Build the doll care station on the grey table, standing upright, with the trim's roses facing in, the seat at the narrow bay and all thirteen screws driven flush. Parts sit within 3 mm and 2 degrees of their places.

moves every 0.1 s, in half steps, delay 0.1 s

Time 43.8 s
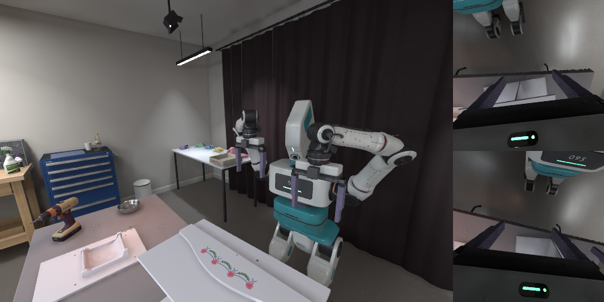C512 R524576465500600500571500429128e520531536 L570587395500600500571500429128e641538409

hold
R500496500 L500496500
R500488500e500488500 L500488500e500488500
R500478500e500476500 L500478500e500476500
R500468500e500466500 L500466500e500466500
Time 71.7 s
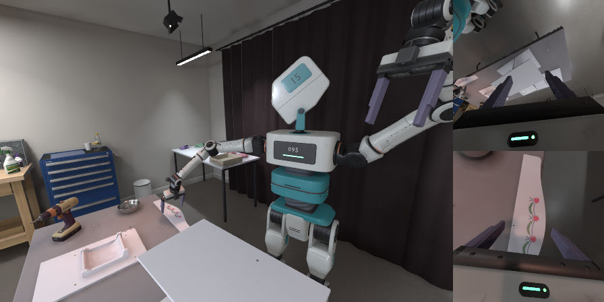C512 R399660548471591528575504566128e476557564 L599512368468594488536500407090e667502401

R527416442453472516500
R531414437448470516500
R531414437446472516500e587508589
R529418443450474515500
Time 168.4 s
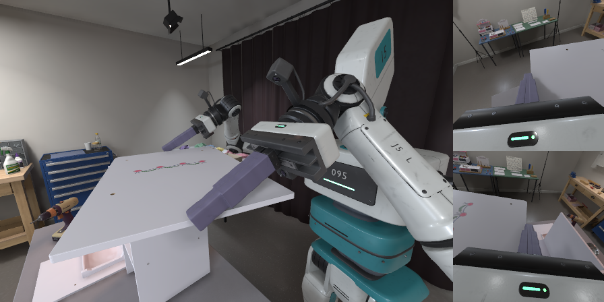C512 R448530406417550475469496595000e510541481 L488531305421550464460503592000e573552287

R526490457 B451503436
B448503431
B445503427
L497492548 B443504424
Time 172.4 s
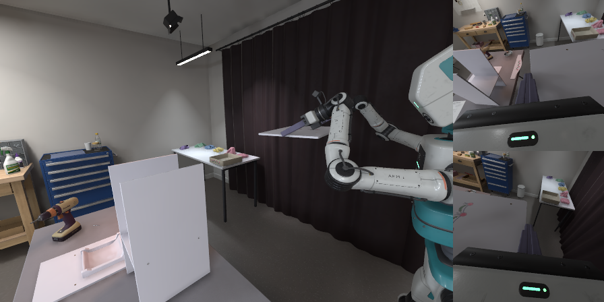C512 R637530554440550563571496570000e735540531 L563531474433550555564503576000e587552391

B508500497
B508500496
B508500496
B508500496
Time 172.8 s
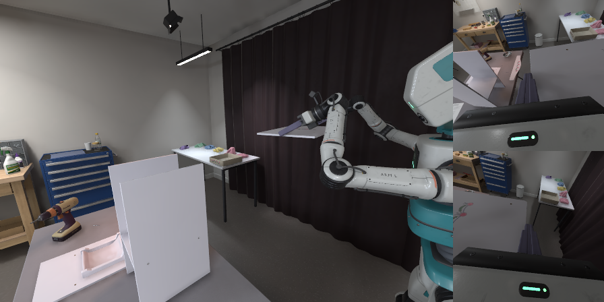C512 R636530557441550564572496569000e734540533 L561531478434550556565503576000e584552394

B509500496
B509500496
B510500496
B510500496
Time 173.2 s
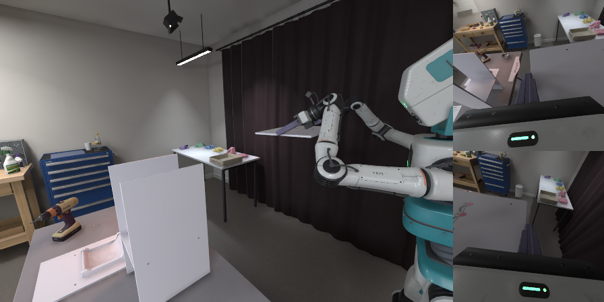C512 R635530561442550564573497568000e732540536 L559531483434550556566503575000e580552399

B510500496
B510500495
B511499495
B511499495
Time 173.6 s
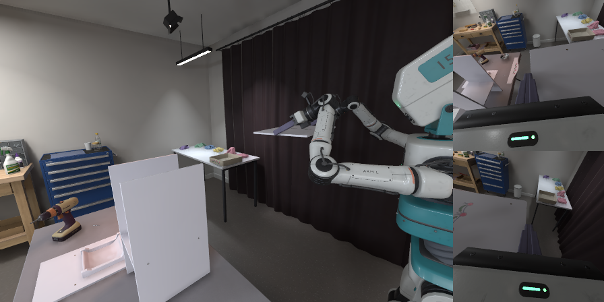C512 R634530565443550565574496567000e731540538 L557531488435550557567503574000e577552404

B511500496
B511501495
B511500495
B511500495
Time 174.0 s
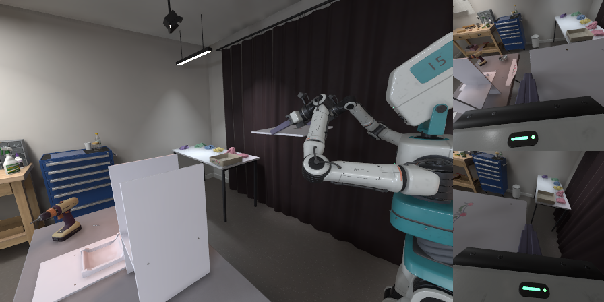C512 R632530570444550566575496566000e729540541 L555531494436550558568503573000e573552409

B511500496
B510500495
B510500495
B510500495
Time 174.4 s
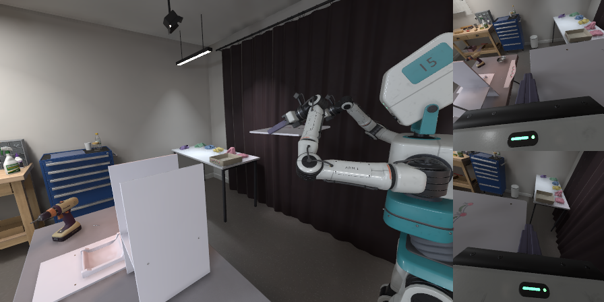C512 R631530573445550567576496565000e728540543 L553531499437550559569503572000e571552413

B511500496
B510500496
B510500496
B509500496
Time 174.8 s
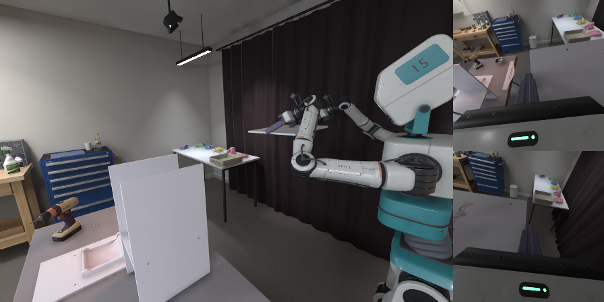C512 R630530578446550568577496564000e726540547 L550531504438550560570503571000e567552419

B509500496
B509500496
B509500496
B508500496
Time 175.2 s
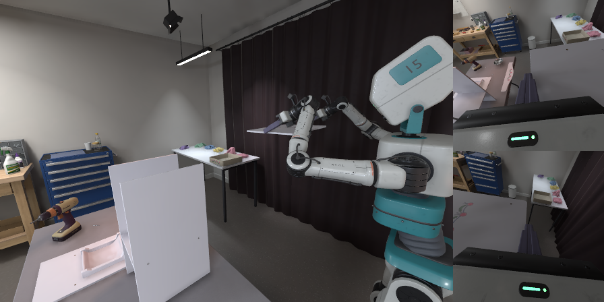C512 R630530581446550568577497563000e725540549 L549531508438550561571503570000e565552423

B507500497
B507500497
B507500497
B506500497
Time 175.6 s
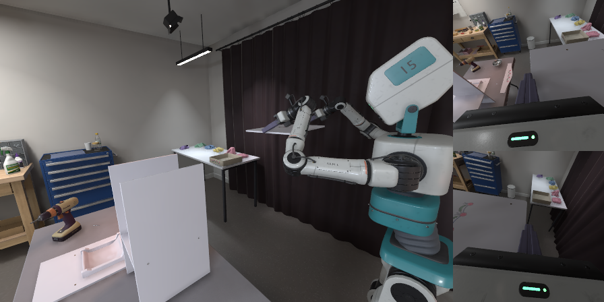C512 R629530584447550569578496562000e724540551 L548531512439550561572503569000e562552427

B505500498
B505500498
B505500498
B504500498
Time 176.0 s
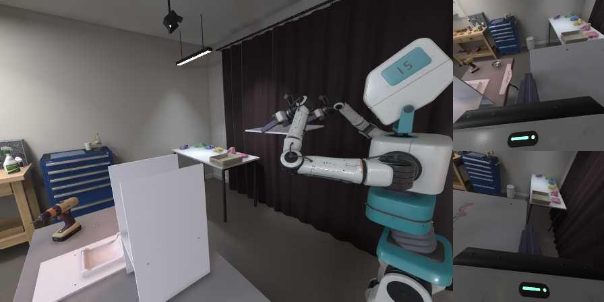C512 R629530586448550569578496562000e724540552 L547531515439550562572503569000e561552429

B503500499
B502500499
B502500499
hold
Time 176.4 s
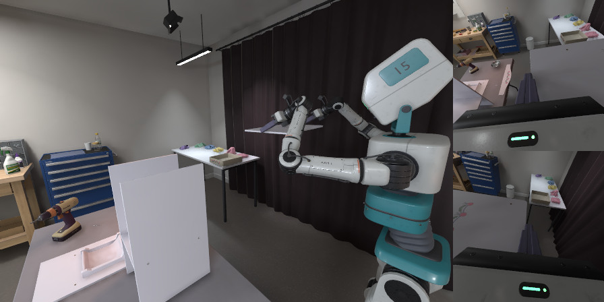C512 R628530587448550569579496562000e723540553 L546531516439550562573503569000e560552431

hold
B505500498
B517499492
B532499486
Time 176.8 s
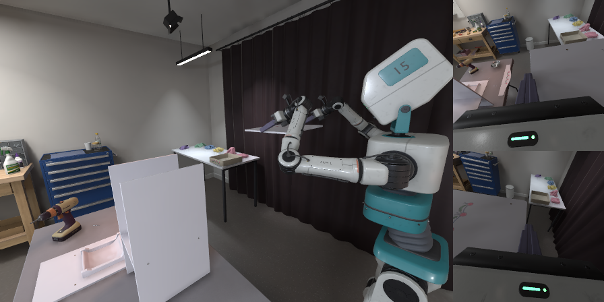C512 R629529588448550570579496561000e723540554 L546530517440550563573503568000e559552432

B542499482
B542500482
B532500486
B516500493
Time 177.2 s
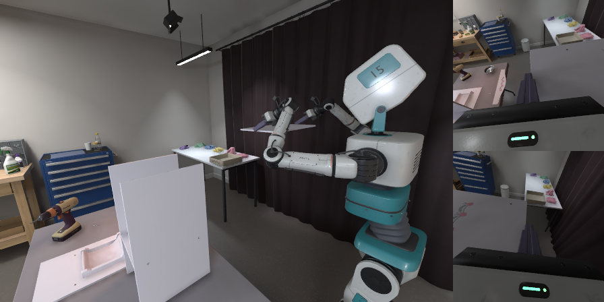C512 R625531606452550572582496557000e718540566 L538531540444550565577503564000e547552454

hold
hold
B499500500
B502500499
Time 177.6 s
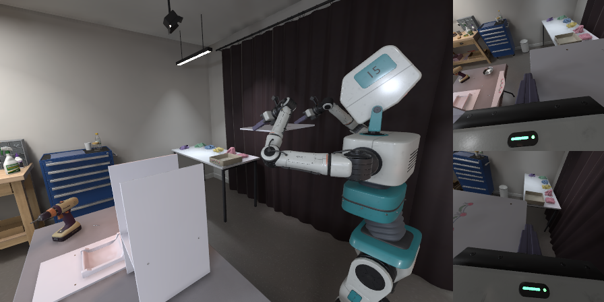C512 R625530606452550573582496556000e718540566 L539530540444550566577503564000e547552455

B503500498
B504500498
B504500498
B505500498
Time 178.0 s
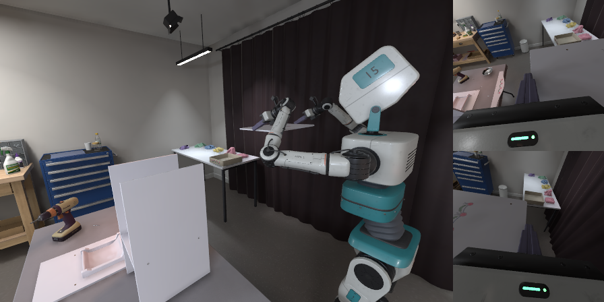C512 R625530607453550573583496556000e718540567 L539531542444550566577503564000e546552456

B505500498
B506500498
B506500498
B507500497
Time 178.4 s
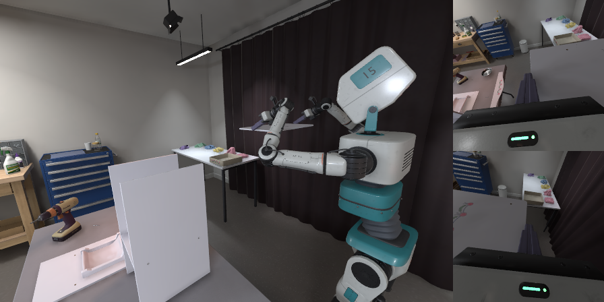C512 R625530610453550573583496556000e717540568 L538531545444550566578503563000e545552458

B507500497
B508500497
B508500496
B508500496
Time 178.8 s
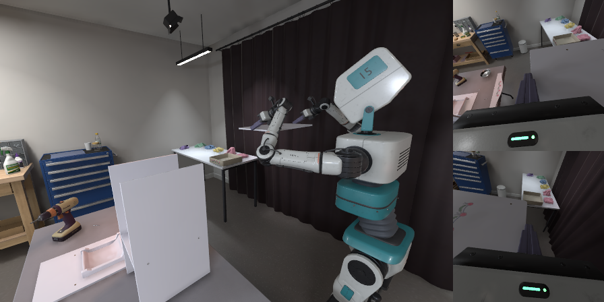C512 R624530613454550573584496555000e716540570 L537531549445550567578503562000e543552462

B509500496
B509500496
B510500496
B510500496
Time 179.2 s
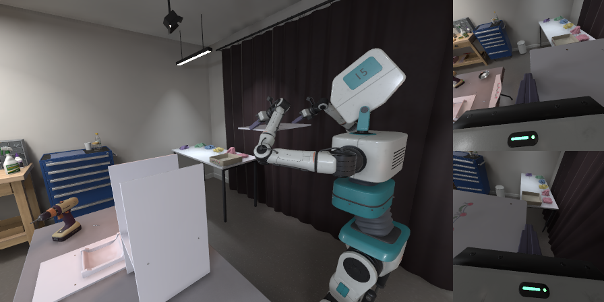C512 R624530617455550574584496554000e715540573 L535531554446550568579503561000e540552468

B510500495
B510500495
B510500496
B511500496
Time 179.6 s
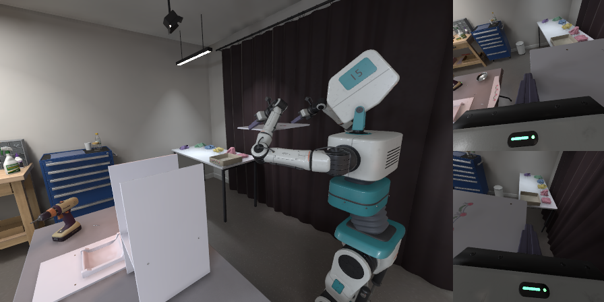C512 R624530621456550575585497552000e714540576 L534531559447550568580503560000e538552473

B511500495
B511500495
B511500495
B511500495
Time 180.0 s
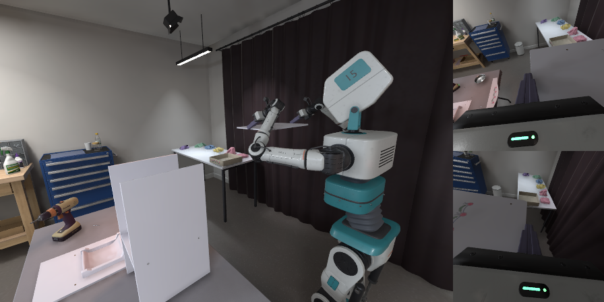C512 R623530625457550575586497551000e713540579 L533531565448550569581503559000e535552479

B511500495
B510500495
B510500496
B511500496
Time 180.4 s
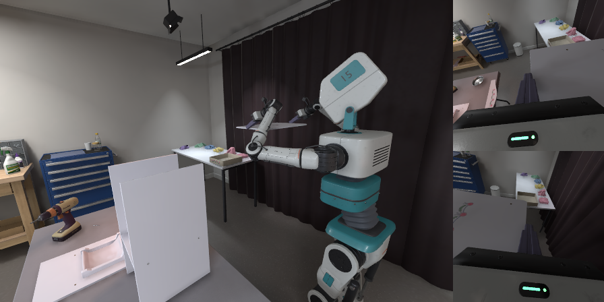C512 R623530630458550576587497550000e712540582 L532531571449550570582503558000e533552484

B511500495
B510500495
B510499496
B510499496
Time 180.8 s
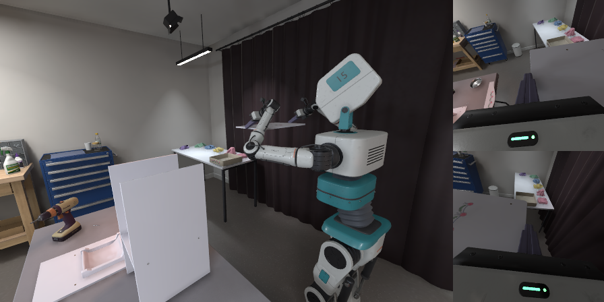C512 R623530633459550576587496549000e712540585 L531531576450550571582503557000e531552489

B509500496
B509501496
B508500496
B508500496
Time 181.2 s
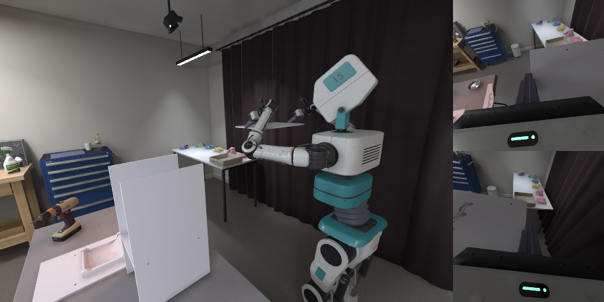C512 R623530637460550577588496548000e711540587 L530531581451550571583503556000e529552494

B508500497
B508500497
B507500497
B506500497
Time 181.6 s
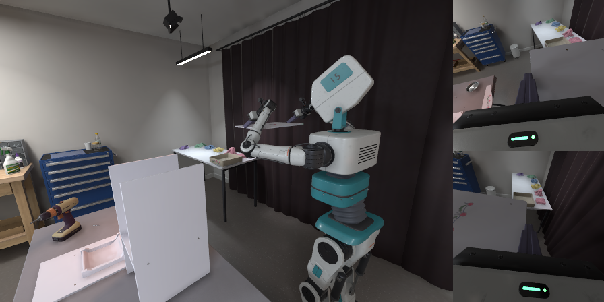C512 R623530641461550577588496547000e710540590 L529531585451550572584503555000e527552499

B505500497
B505500498
B505500498
B504500498
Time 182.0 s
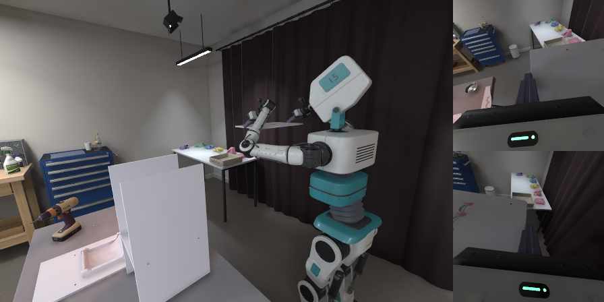C512 R623530643462550578589496546000e710540592 L529531588452550572584503554000e526552502

B503500499
B503500499
hold
B502500499
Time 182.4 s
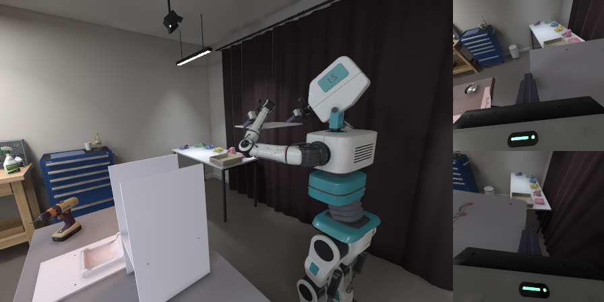C512 R623530644462550578589496546000e709540592 L529531589452550572584503554000e526552503

hold
B502500499
B510500496
B523500490
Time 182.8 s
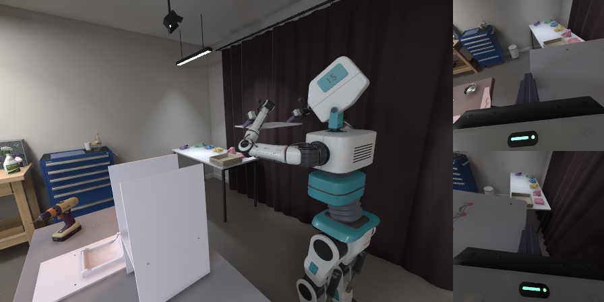C512 R623530644462550578589496545000e709540593 L529531590452550573584503554000e526552504

B534499485
B535499485
B525500489
hold
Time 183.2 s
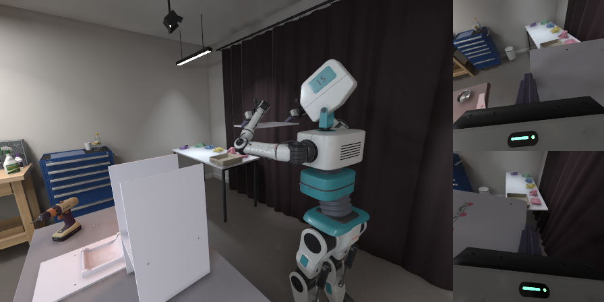C512 R623531659466550579591497542000e707540603 L526532609456550574587503550000e520552522

B500500501
hold
B500500503
B502500504
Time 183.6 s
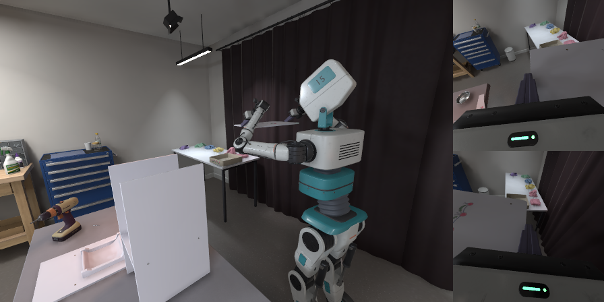C512 R623530658465550580591496542000e707540603 L526530607455550574587503550000e520552522

B502500506
B502500507
B503500507
B504500508
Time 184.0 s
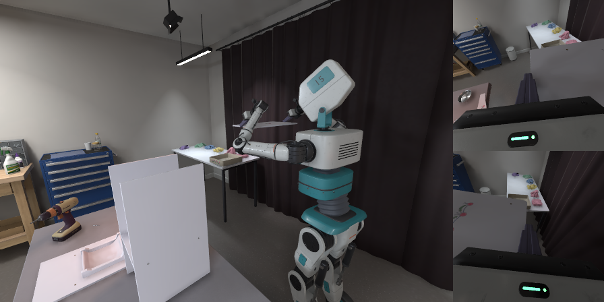C512 R619530658464550579590496543000e705540605 L524531606454550574586503552000e519552520

B504500509
B503500510
B503500511
B504500512
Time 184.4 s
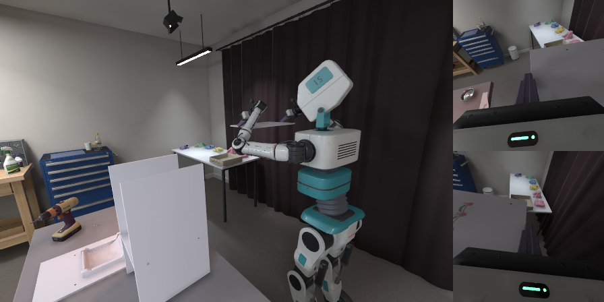C512 R613530659462550578589496546000e701540608 L519531605452550572584503554000e517552519

B505500513
B505500514
B505500515
B505500515
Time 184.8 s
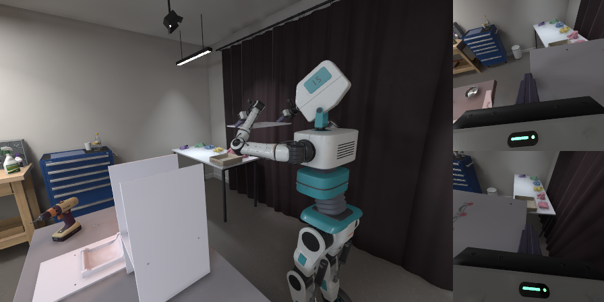C512 R604530660458550576586496550000e693540613 L513531601449550570581503558000e515552514

B505500515
B506500516
B506500517
B506500517
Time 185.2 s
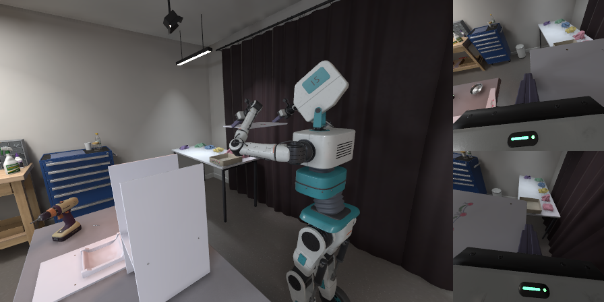C512 R595530660454550574584496554000e686540618 L506531597445550567578503562000e512552511

B506500517
B506500517
B506500518
B506500518
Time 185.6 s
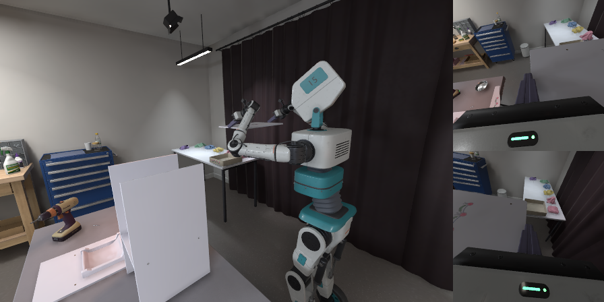C512 R586530660451550571581496558000e680540621 L501531593442550565576503565000e511552507

B506501518
B506501517
B506500517
B506500517
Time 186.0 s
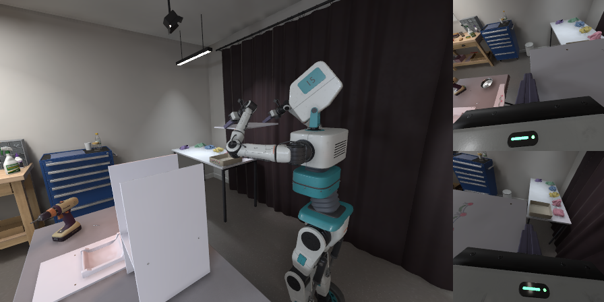C512 R574530659447550568578496563000e669540627 L493531586438550561571503570000e508552501

B506500518
B506500517
B506500516
B506500516
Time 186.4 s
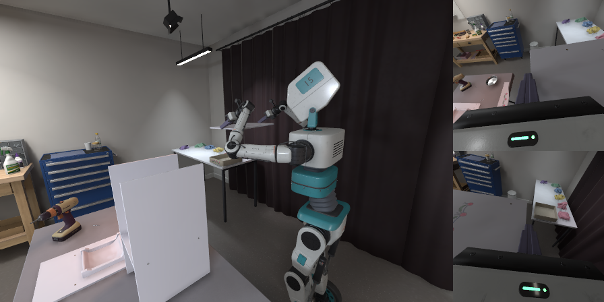C512 R565530658444550566575496566000e663540630 L487531582436550558568503573000e507552498

B506500516
B505500515
B505500514
B505500513
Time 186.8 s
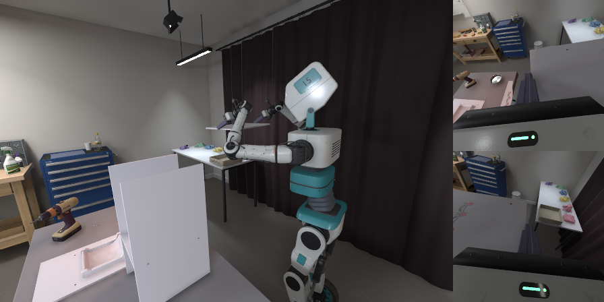C512 R555530656440550563571496570000e653540633 L481531576433550555564503577000e505552493

B504500513
B504500512
B504500511
B504500510
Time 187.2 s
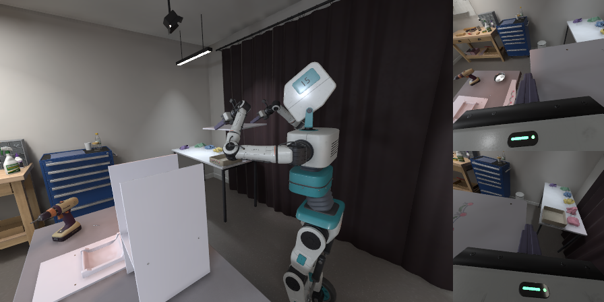C512 R548530655438550561568496573000e647540635 L477531572431550552561503579000e504552490

B503500509
B503500508
B502500507
B502500506
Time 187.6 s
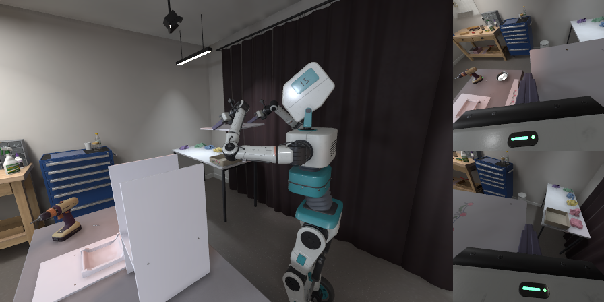C512 R543530654437550559567496574000e643540637 L475531569429550550559503580000e503552488

B502500505
B502500504
B501500503
B500500502
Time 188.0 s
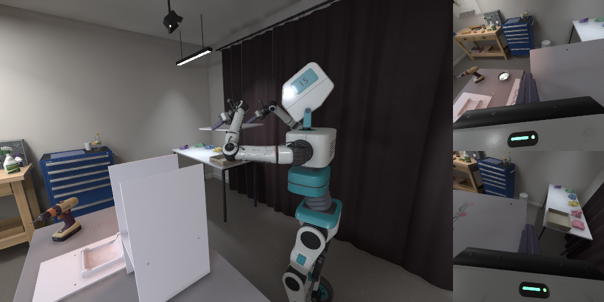C512 R540530653436550558566496575000e640540637 L473531568429550549558503581000e503552486

hold
B500500501
B501500502
B501500503
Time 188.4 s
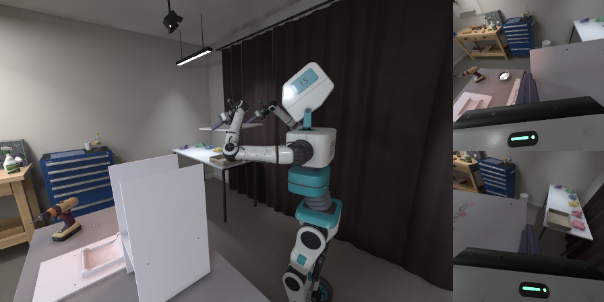C512 R540530653435550558565496576000e639540638 L473531567428550549558503582000e503552486

B502500504
B502500505
B502500506
B502500507
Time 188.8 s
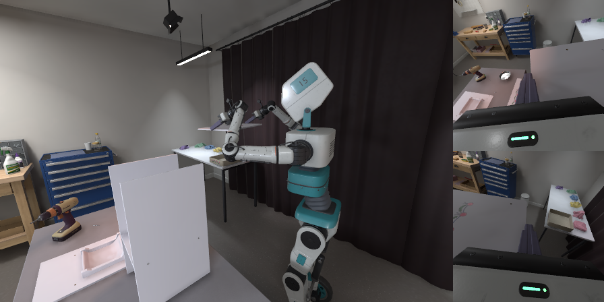C512 R537530652435550557564496577000e638540638 L472531565428550548557503582000e503552485

B503500509
B504500510
B504500510
B504500511
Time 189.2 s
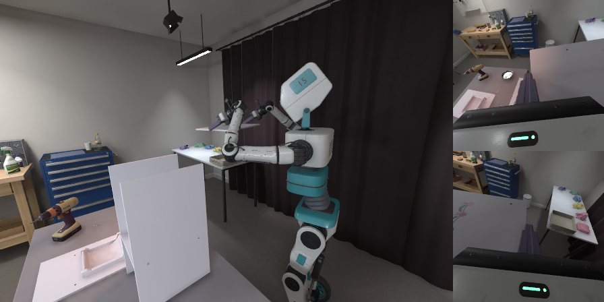C512 R531530650433550555562496579000e632540639 L468531562426550546554503584000e502552482

B504500512
B504500513
B505500514
B505500515
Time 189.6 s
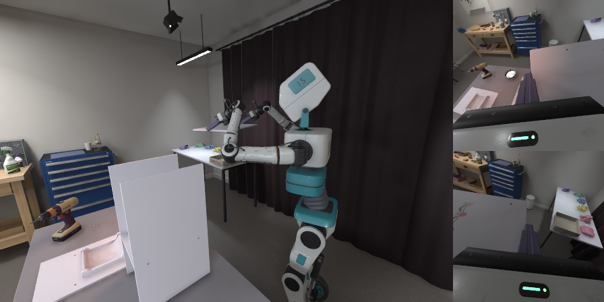C512 R525530648431550553559496581000e627540640 L466531557425550543551503586000e502552479

B505500515
B506500515
B506500516
B506500517
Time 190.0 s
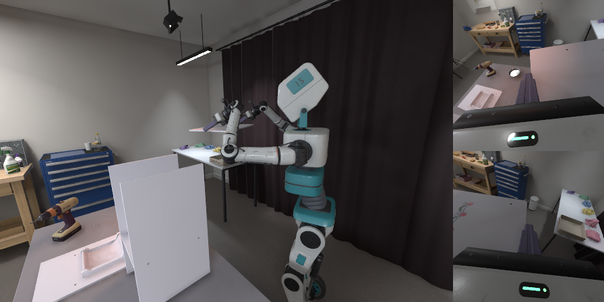C512 R516530644429550549555496584000e616540642 L461531550423550539547503588000e501552474

B506500517
B506501517
B506501518
B506500518
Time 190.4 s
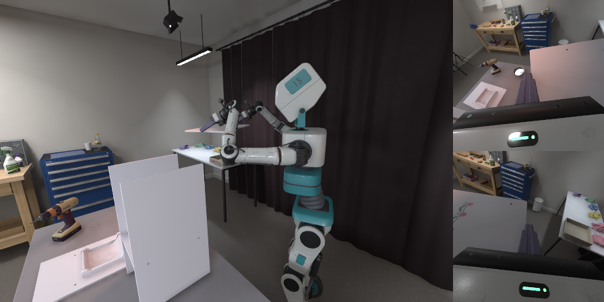C512 R506530639426550545550496586000e607540643 L456531543421550535542503591000e501552469

B506500518
B506500518
B506500517
B506500517
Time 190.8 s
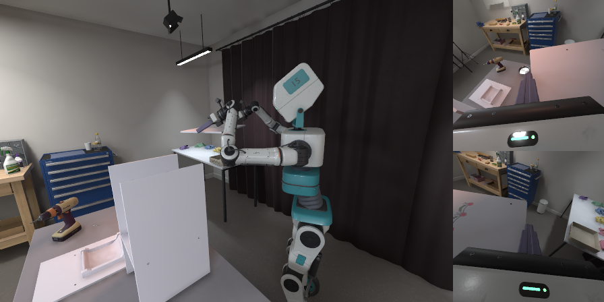C512 R498530635424550541546496589000e600540643 L453531536419550531537503593000e501552465

B506500517
B506500517
B506500517
B506500516
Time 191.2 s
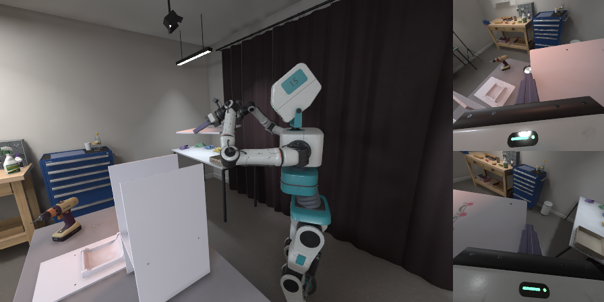C512 R488530629422550537541496591000e588540643 L449531528417550526532503595000e501552459

B505500515
B505500515
B505500514
B505500513
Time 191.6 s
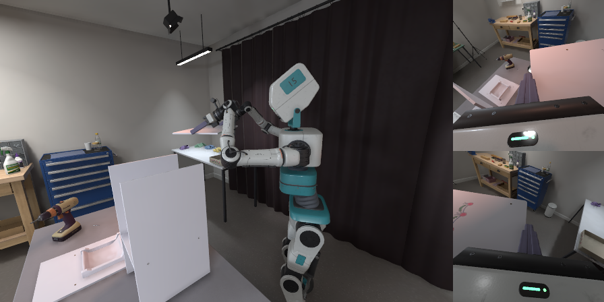C512 R481530624420550533536496593000e580540643 L446531521416550523528503596000e501552454

B504500513
B504500512
B504500511
B504500510
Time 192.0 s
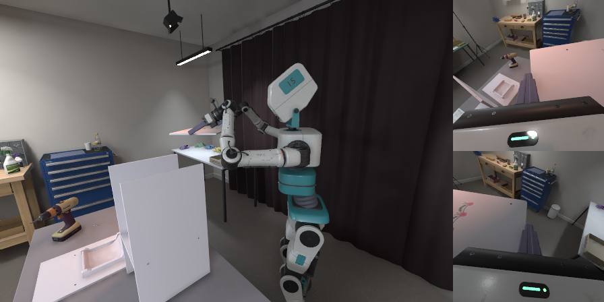C512 R475530620419550530533496594000e573540642 L444531516415550520524503597000e502552451

B503500509
B503500507
B502500506
B502500506
